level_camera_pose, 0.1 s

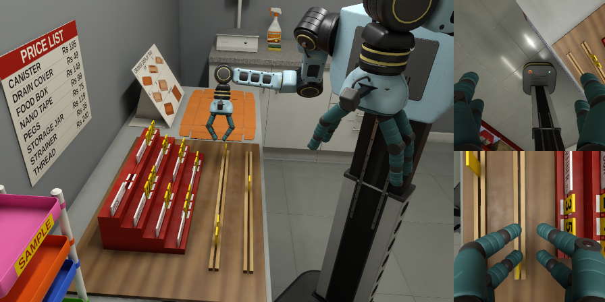R -2 637 1163, -2 92 -40, -100 0 5, 16, tips 19 -16 131, 19 16 131, -19 16 131, -19 -16 131. L 210 282 474, 0 100 0, -73 0 68, 112, tips 19 66 131, 19 -66 131, -19 -66 131, -19 66 131. Base. Camera 774, 2 51 86, 100 -4 0
R500659541498592460400500505016t500500500i500500500m500500500r500500500 L552571368500600500427500568112t500500500i500500500m500500500r500500500 B500500500

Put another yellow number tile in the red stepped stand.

R506667550498592461400500505017 L552570368
